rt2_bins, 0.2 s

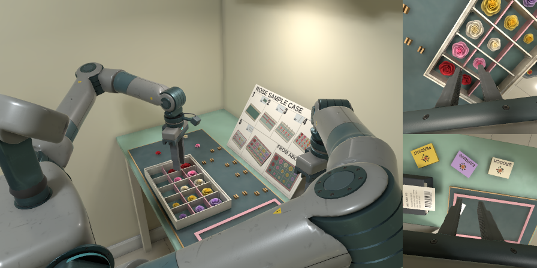R 627 -256 173, 1 0 -100, -99 13 -1, 34. L 517 244 82, 0 -1 -100, -80 -60 1, 35. Base. Camera 76 -582 727, 48 73 -49, 82 -57 -5

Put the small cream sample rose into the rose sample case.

0 128 128 128 128 128 128 188 151 158 128 128 128 128 185 128 128 128
